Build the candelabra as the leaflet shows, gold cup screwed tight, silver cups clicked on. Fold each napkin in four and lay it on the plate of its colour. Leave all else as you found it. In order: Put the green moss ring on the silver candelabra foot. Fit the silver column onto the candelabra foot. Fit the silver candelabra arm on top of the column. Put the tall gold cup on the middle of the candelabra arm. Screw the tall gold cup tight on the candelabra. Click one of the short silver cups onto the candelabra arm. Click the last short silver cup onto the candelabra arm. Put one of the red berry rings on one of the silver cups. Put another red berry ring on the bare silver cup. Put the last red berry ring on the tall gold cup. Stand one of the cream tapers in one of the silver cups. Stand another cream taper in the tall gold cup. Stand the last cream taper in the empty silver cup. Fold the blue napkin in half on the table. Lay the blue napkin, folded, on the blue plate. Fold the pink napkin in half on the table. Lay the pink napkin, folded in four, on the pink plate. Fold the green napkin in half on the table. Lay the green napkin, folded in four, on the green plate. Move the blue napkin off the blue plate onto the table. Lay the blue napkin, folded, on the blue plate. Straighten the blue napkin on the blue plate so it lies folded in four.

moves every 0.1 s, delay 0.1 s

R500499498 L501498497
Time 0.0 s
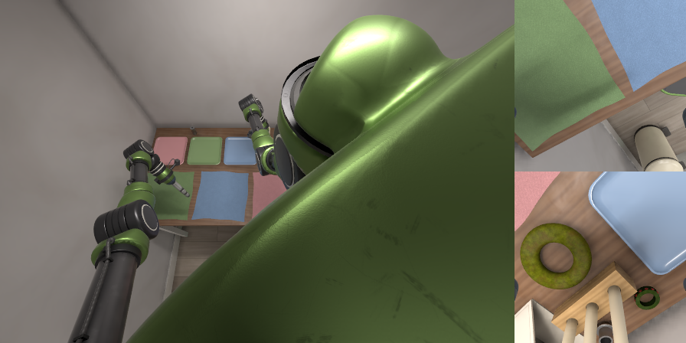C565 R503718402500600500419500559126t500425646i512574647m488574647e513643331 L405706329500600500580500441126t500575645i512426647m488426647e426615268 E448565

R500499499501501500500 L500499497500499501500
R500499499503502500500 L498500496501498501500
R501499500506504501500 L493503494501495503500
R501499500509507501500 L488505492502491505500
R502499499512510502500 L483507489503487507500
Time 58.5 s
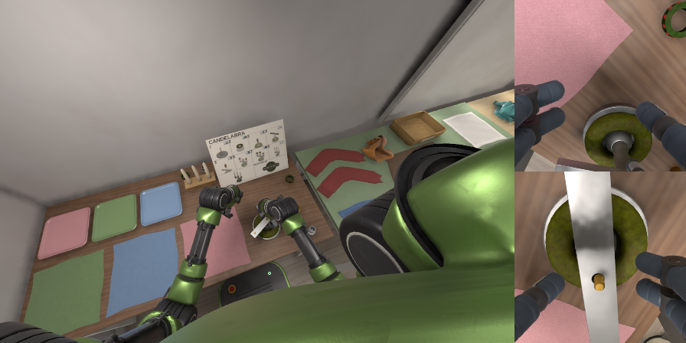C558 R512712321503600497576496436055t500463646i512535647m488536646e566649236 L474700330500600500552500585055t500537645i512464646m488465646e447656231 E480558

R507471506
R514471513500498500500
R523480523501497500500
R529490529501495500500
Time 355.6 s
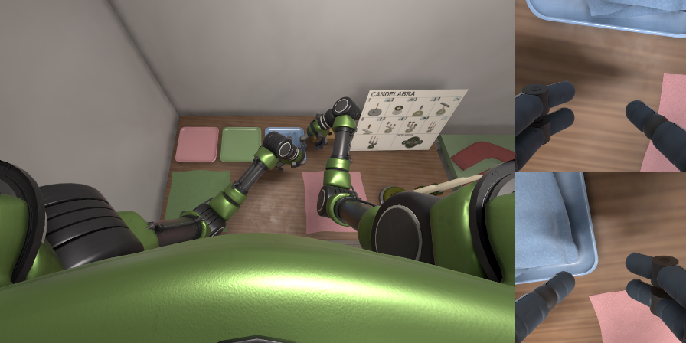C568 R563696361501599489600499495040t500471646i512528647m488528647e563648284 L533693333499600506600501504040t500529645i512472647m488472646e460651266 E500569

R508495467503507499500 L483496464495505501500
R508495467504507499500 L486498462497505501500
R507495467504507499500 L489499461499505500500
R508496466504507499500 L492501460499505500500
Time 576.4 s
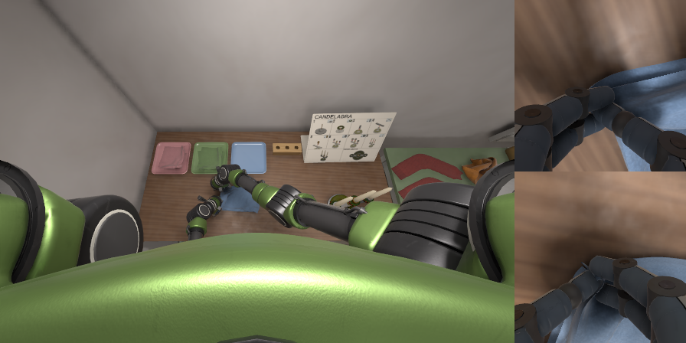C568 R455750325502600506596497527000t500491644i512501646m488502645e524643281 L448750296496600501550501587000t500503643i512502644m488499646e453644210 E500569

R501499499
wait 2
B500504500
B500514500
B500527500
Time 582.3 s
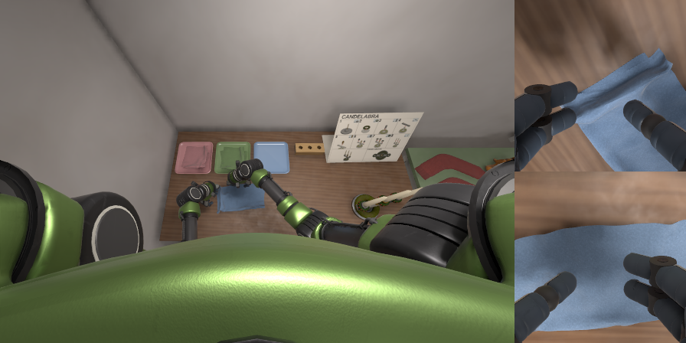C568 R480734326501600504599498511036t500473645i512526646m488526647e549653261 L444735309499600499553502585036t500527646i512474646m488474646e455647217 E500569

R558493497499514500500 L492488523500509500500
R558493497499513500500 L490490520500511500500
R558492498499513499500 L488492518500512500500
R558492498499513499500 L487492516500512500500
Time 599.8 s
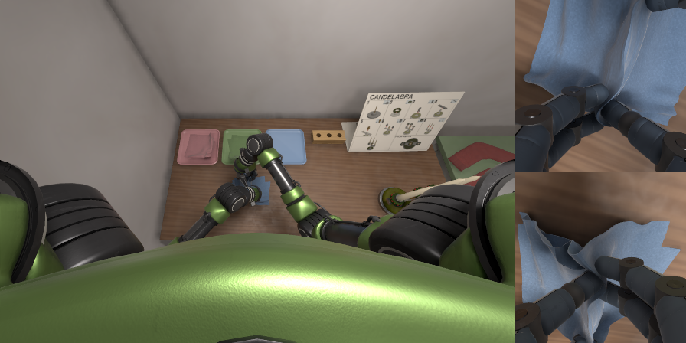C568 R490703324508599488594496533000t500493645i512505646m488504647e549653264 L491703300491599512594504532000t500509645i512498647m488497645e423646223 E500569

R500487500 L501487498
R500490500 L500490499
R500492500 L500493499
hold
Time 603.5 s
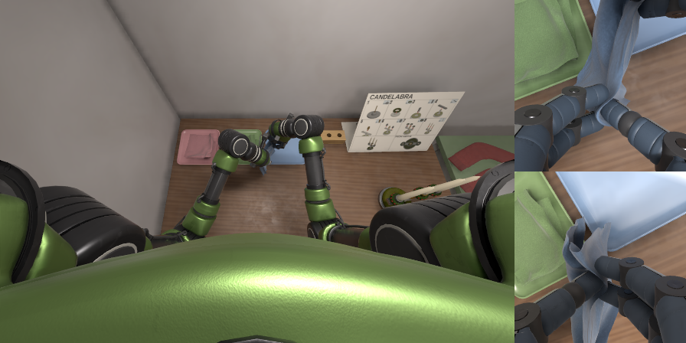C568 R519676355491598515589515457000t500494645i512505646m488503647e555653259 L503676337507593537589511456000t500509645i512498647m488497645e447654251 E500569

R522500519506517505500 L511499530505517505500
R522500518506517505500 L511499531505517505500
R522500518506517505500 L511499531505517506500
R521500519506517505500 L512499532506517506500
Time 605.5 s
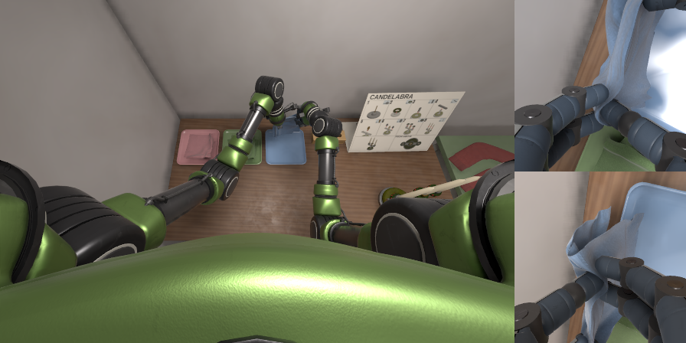C568 R546677387486588546529548417000t500494645i512505646m488503647e557653262 L521677386513586549529544415000t500508645i512498647m488497645e471636297 E500569

R500499499
hold
hold
hold
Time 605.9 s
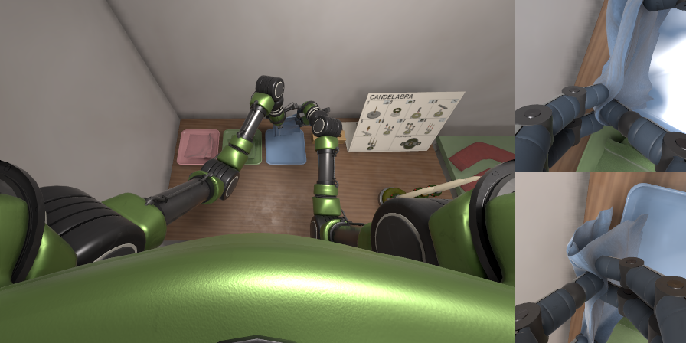C568 R546677387486588546529548417000t500494645i512505646m488503647e557653262 L522677387513586549529544415000t500508645i512498647m488497645e471636298 E500569

hold
hold
hold
hold
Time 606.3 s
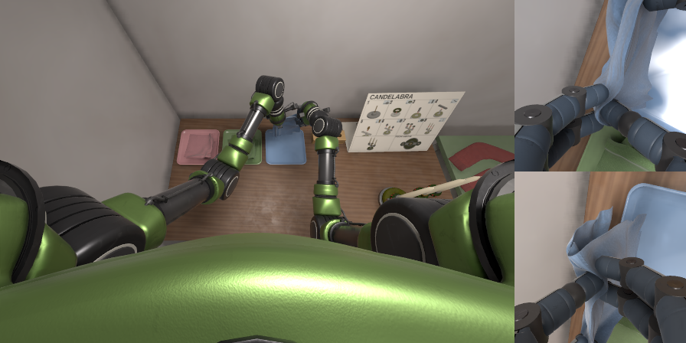C568 R546677387486588546528548417000t500494645i512505646m488503647e557653262 L522677387513586549529545415000t500508645i512498647m488497645e471636298 E500569

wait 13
R499499501 L498500502
R499499504 L498500505
R499499510 L498501510501501500500
R499499515501500499500 L498501516501501499500
R499499520502500498500 L498501521502501498500
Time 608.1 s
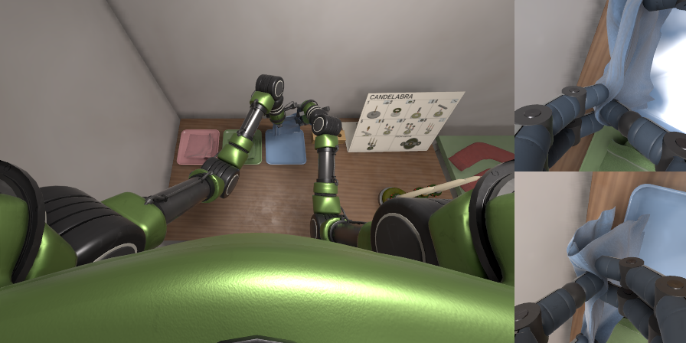C568 R546677390486588546528548417000t500494645i512505646m488503647e557653263 L522677389513586550529545415000t500508645i512498647m488497645e471635299 E500569

R499499524 L498501525
R499498526502500498500 L498501527502500498500
R499498527502501498500 L498502527
R499499527 L498502527502500498500
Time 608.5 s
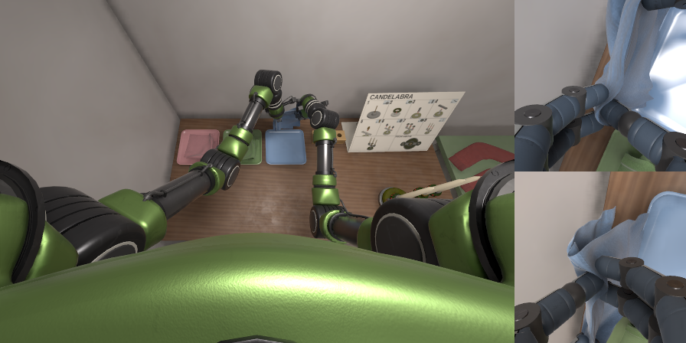C568 R546677397488587548529549418000t500494645i512505646m488503647e557652270 L522678397515585551529545416000t500508645i512498647m488497645e472631304 E500569

R499500526501501498500 L497503527502500498500
R499504524501501497500 L497507525502501497500
R499508522501501496500 L497511523501501497500
R499514518 L498517518501501497500
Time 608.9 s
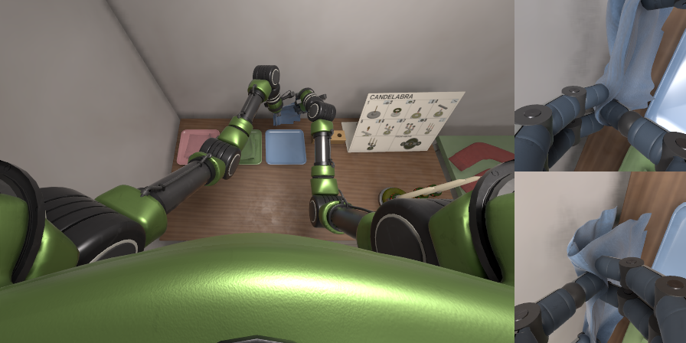C568 R546678406491587549530549418000t500494645i512505646m488503647e556650277 L521680405517583552530546416000t500508645i512498647m488497645e472626310 E500569

R499518512501500497500 L497521513501501497500
R499520507 L497523507
R499520503 L497521503
R499516500500500499500 L498517500
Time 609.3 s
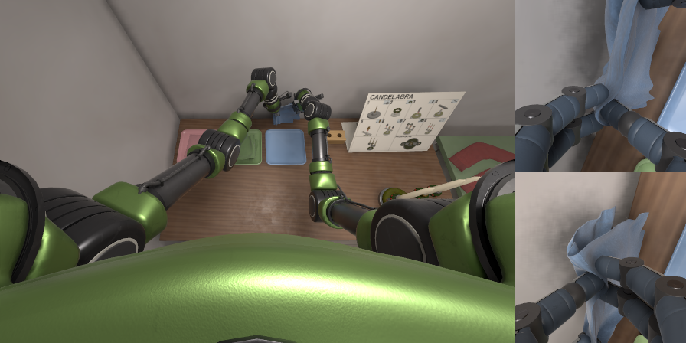C568 R545684410493587550531549419000t500494645i512505646m488503647e556649281 L521686410520583552530546416000t500508645i512498647m488497645e473621315 E500569

R500511499 L498512499
hold
hold
R499500499
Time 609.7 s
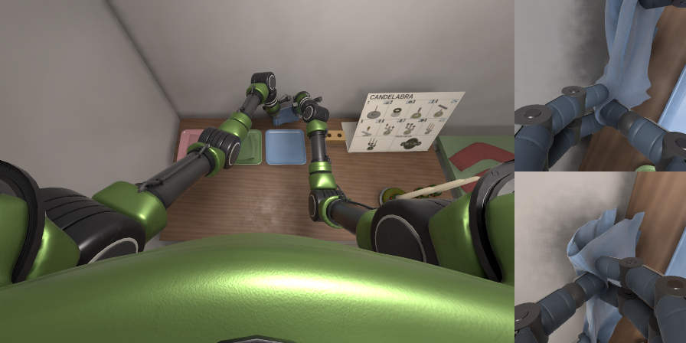C568 R546688410494587549531549418000t500494645i512505646m488503647e556649282 L521690410521583553530546416000t500508645i512498647m488497645e473620316 E500569

hold
hold
hold
hold
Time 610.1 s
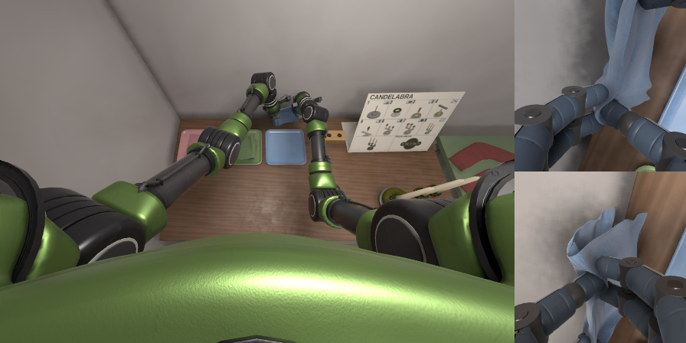C568 R545688411494587550531549418000t500494645i512505646m488503647e556649282 L521690410521582553530546416000t500508645i512498647m488497645e473620316 E500569

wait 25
R500499497 L498500498
R500500495 L498501496
R500502491 L498502492
R499503488500500501500 L498503487500499501500
R499504484 L498504483
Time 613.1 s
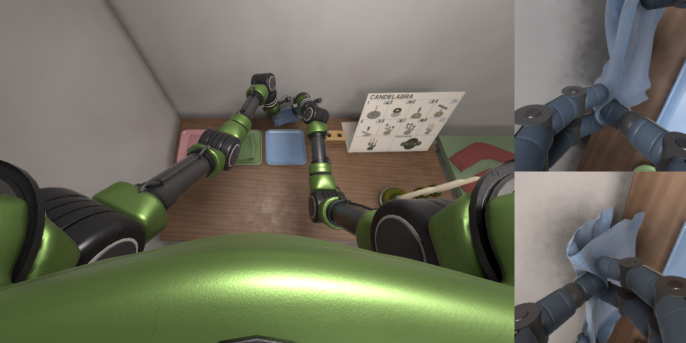C568 R546689409494587549531549418000t500494645i512505646m488503647e556649281 L521691409521582553530546416000t500508645i512498647m488497645e473621315 E500569

R500504482 L498505482
R500506480500500501500 L498506481500500501500
R500506480 L498506481499500502500
R500507480500499501500 L498506480
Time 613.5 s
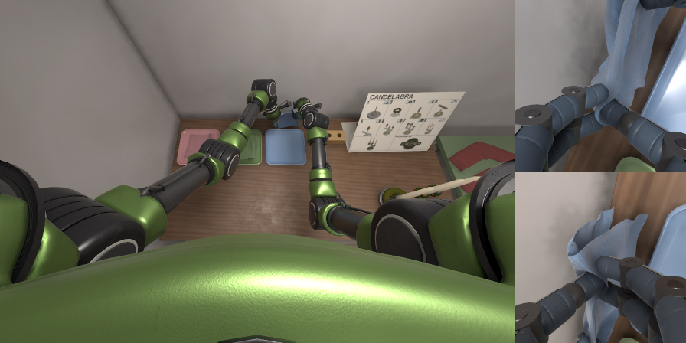C568 R546690404492587549530549418000t500494645i512505646m488503647e556650276 L521693403520583553530546416000t500508645i512498647m488497645e472626310 E500569

R500507480499499501500 L498506480
R500507480 L498506480499499501500
R500508480498500501500 L498507480499499502500
R500508481498500502500 L498507481498499502500
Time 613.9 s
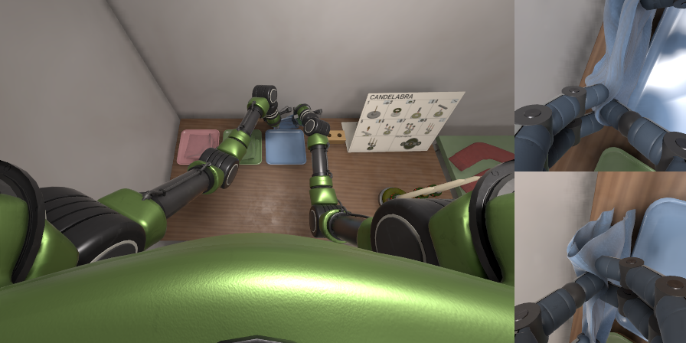C568 R546693398491587549530549418000t500494645i512505646m488503647e556652270 L521695397518584552530545416000t500508645i512498647m488497645e471631305 E500569

R500509481 L498508481498500502500
R500509482498499502500 L498508482498500502500
R500510482498499502500 L499509482498499503500
R500510482498499502500 L499509483498499503500
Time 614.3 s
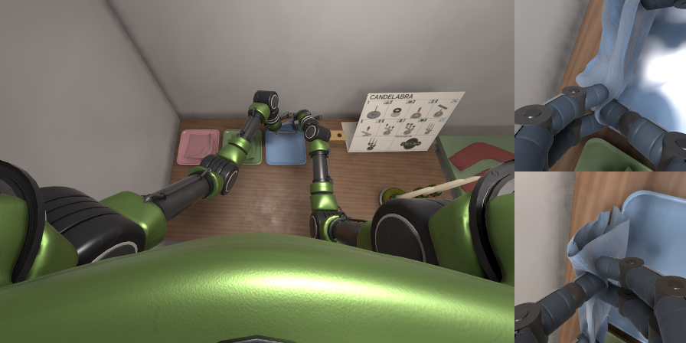C568 R546696393490588547530548417000t500494645i512505646m488503647e556653265 L521697392516585550529544415000t500508645i512498647m488497645e470634301 E500569

R500511482497500502500 L499510483497499502500
R500512483 L498511483
R499512484497500501500 L498511484497500501500
R499513484 L498512484
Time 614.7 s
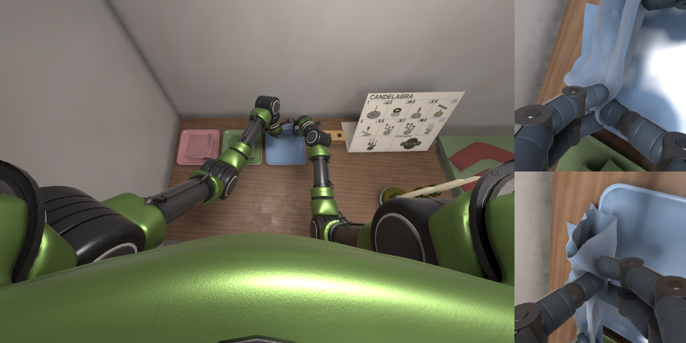C568 R546700387487589544529546416000t500494645i512505646m488503647e557653262 L522701386514587547529542414000t500508645i512498647m488497645e470636298 E500569

R499513483497499501500 L498512484497500501500
R500513483 L498512484
R500513484497500501500 L499512485497500501500
R500513483 L499512484
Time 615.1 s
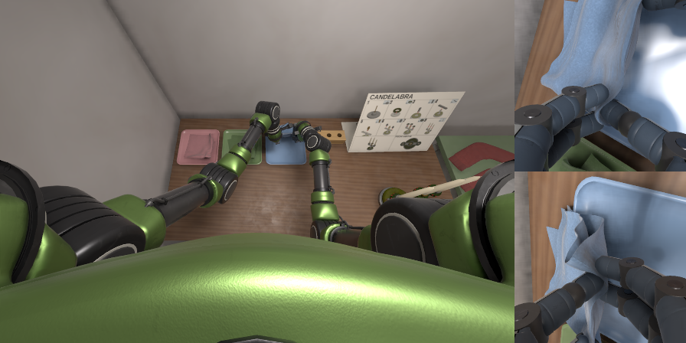C568 R546705382486590542529544415000t500494645i512505646m488503647e557653258 L522705381513588545529540413000t500508645i512498647m488497645e470638295 E500569

R500512483497500500500 L499512483497500501500
R500511483497500500500 L498512483497500501500
R499510483497500500500 L498511483497500500500
R499510484497500500500 L498510484497500500500
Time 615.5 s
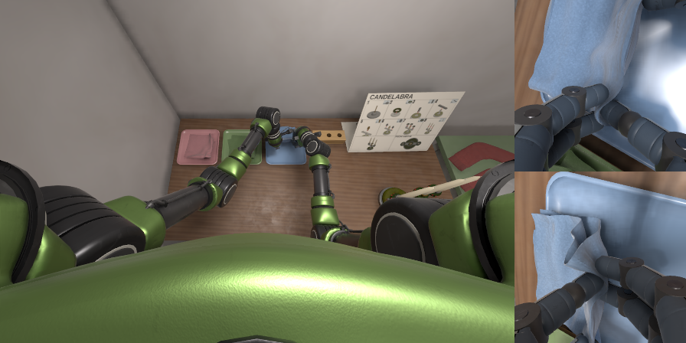C568 R546709377486591539529541413000t500494645i512505646m488503647e557654255 L522709376513590542529537412000t500508645i512498647m488497645e469639293 E500569

R500508485497500500500 L498509485497500500500
R500506488 L499506489
R500504491498500500500 L499504492
hold
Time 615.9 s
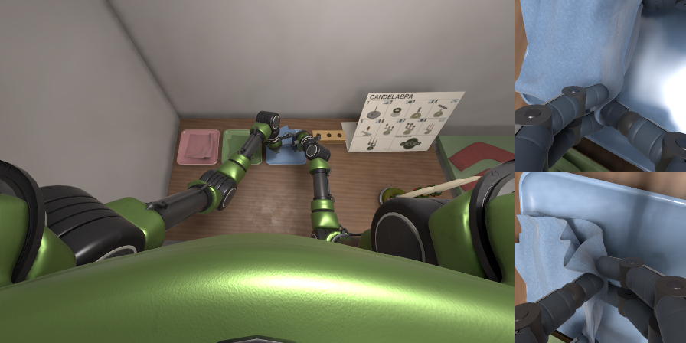C568 R546711373486592536528539412000t500494645i512505646m488503647e556654252 L522711372513591540529535411000t500508645i512498647m488497645e469641291 E500569

hold
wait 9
R500499498 L499500498499500500500
R500500497 L499500497
R501500494499500500500 L500501494
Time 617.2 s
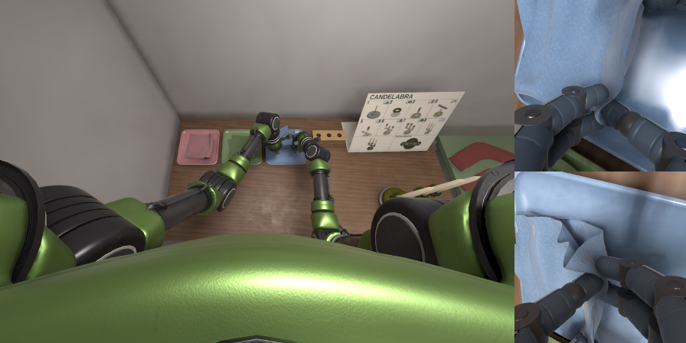C568 R546712372486593535528538412000t500494645i512505646m488503647e556654251 L522712371513591539529534410000t500508645i512498647m488497645e469641290 E500569

R501501492 L500501492499500500500
R502501489498500500500 L501502489498500500500
R502502487 L501503488
R502502486498500500500 L501503486498500500500
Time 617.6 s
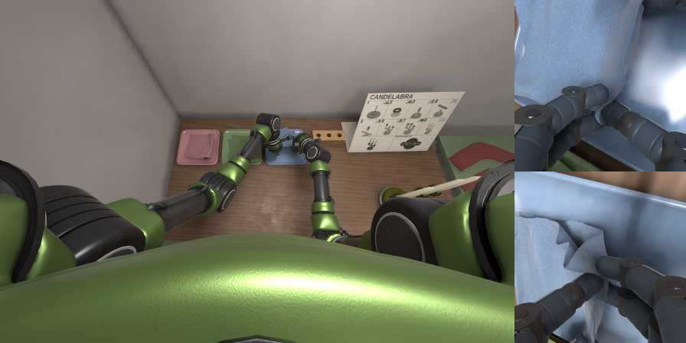C568 R547713370486593534528537411000t500494645i512505646m488503647e556654250 L522713369513592538529533410000t500508645i512498647m488497645e468642289 E500569

R502503485497500500500 L501503486498500500500
R502502485 L501502485497500500500
R502501486497499499500 L501502486
R502501487 L501501486497500501500
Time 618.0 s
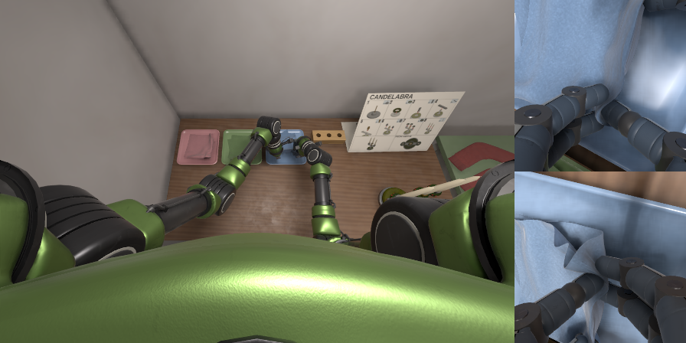C568 R548714366486594532528535410000t500494645i512505646m488503647e556653247 L523714365513593535529531409000t500508645i512498647m488497645e468643287 E500569

R502501488498500500500 L501501488
R501500490 L500501491
R501500493499500500500 L500501493499500500500
hold
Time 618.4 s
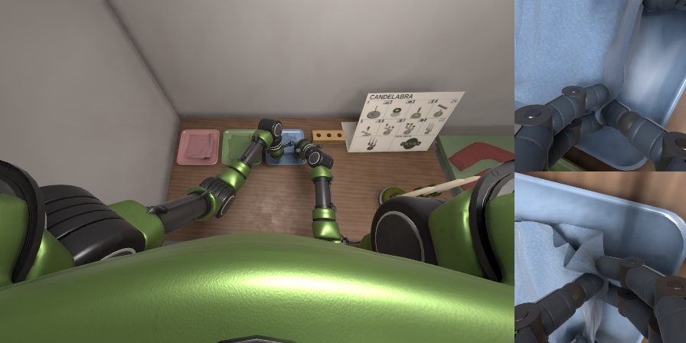C568 R548714362486594530529533410000t500494645i512505646m488503647e556653244 L524714362513594533528529408000t500508645i512498647m488497645e468644286 E500569

R500499497
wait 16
Rt500530480i500476486m500474484 Lt500469480m500520488
Rt500519488i500487492m500485490 L498499499t500480488i500515490m500510493
Rt500498497i500505498m500505497 Lt500501497i500494497m500493499
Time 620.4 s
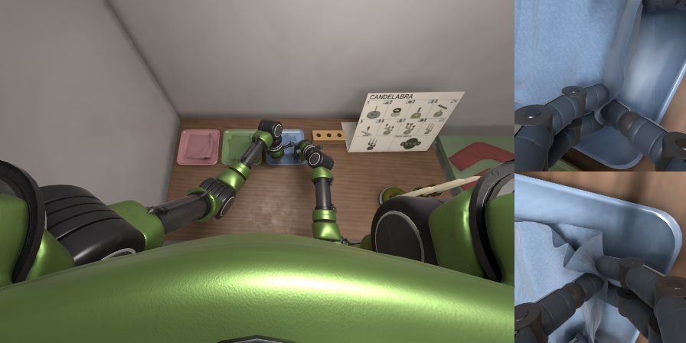C568 R549715361486595529529532410000t500494645i512505646m488503647e556653244 L524715360513594532528528408000t500508645i512498647m488497645e468644285 E500569

Rt500484501i500516501m500516499 Lt500514500i500481499m500482501
Rt500481502i500518501m500520500 Lt500517502i500480500m500480503
R499499498t500482503i500516502m500518501 Lt500516502i500482501
Rt500493501i500507501m500509501 L500499499t500507501i500492500m500493501
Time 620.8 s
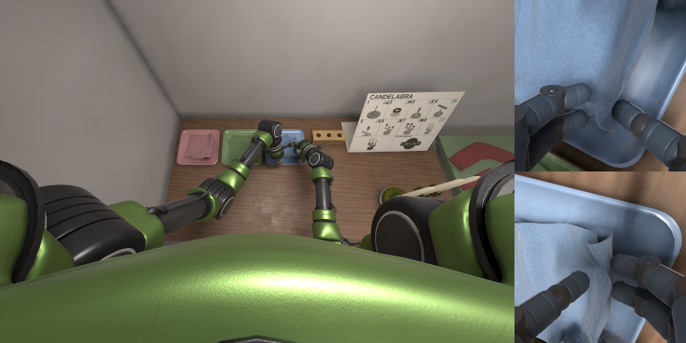C568 R549714361486595529529532410022t500480645i512519646m488518646e556653244 L524715360513594532528528408023t500520645i512481646m488481646e468644285 E500569

Ri500502500m500502500 Lt500501500i500498500m500499500
hold
R499499498i500499500 L500499498t500497499i500502500m500504499
R499499497 L499498496t500492498i500506499m500507498
R500498495 L499498495t500490497i500508498m500509498
